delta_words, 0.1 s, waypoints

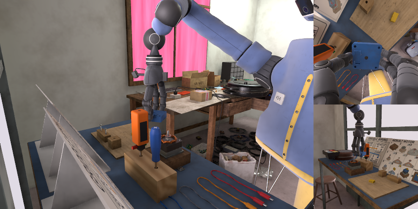R -10 223 716, -1 100 0, 33 0 95, 72, tips 0 -46 175, 15 48 178, -15 48 178. Base. Camera 401, 0 26 97, 100 0 0

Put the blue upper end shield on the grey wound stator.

R right 24 down 2 near 22 cw 16 tipright 1 close 15t500523495i500481498m500480497
